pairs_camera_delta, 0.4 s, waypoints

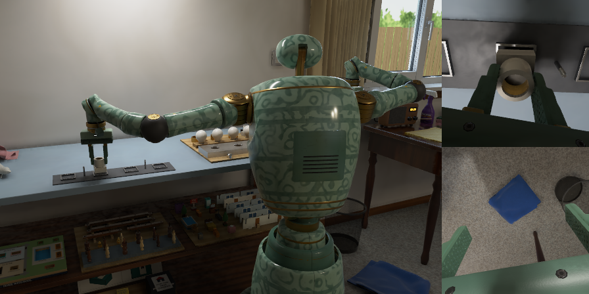R 611 -169 1827, -1 96 28, -30 -27 92, 110. L -461 53 1455, -1 96 29, -98 5 -19, 36. Base. Camera 522, 1 -96 -28

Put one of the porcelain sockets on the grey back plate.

R: position x=+0 y=+0 z=+0 | L: position x=+1 y=+10 z=+2 rotation rx=-0.6 ry=+0.7 rz=+0.4 grip=-9 | base forward=+0 left=+0 turn_left=+0.0
